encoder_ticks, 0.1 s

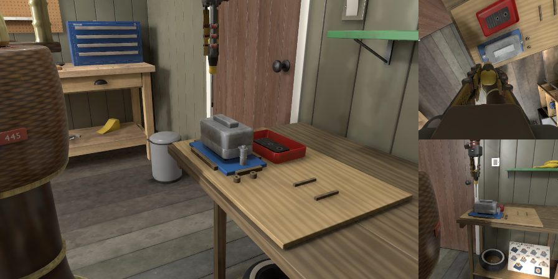R joints -58 18 31 84 1 46 8, 346 513 322, 0 0 -100, 76 -65 -1, 31. Torso joints 396. Base. Camera 956 -169 377, -63 69 -34, 74 67 0
1387,2258,2395,3008,2054,2575,2139,31,396,0,0,2048

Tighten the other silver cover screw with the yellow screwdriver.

1431,2272,2387,2989,2049,2587,1797,22,396,0,0,2048
